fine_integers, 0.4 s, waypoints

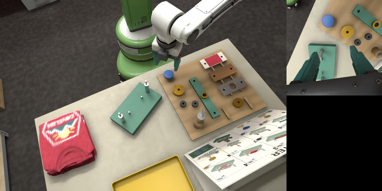R 686 -44 1003, 0 0 -100, 65 76 0, 68. Base. Camera 1125 -199 1660, -46 4 -89, 28 95 -10
68570,-4422,100300,-10811,-29489,59,6800,0,0,0

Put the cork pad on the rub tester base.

70088,9219,96101,-16202,-26902,-19,6800,12,9,0
